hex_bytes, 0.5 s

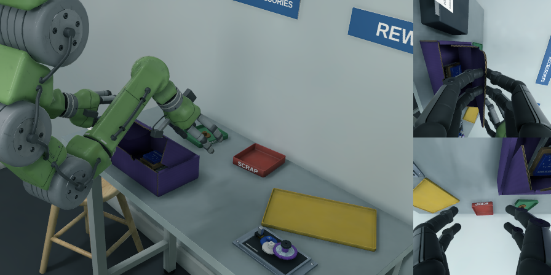R 15 608 1103, 47 80 38, -66 4 75, 85, tips 18 -51 146, 18 51 147, -18 51 146, -18 -51 147. L -201 585 1166, 66 41 63, 30 -91 28, 0, tips 18 9 146, 18 -4 146, -18 -4 145, -18 10 145. Base. Camera 1581, 2 48 87, 100 -5 0

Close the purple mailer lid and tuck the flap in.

6FBBE1972B81A3B8D051C8008008008008008008008008008008008008077427E641E8117FDFFD8007F87F2800800800800800800800800800800800800
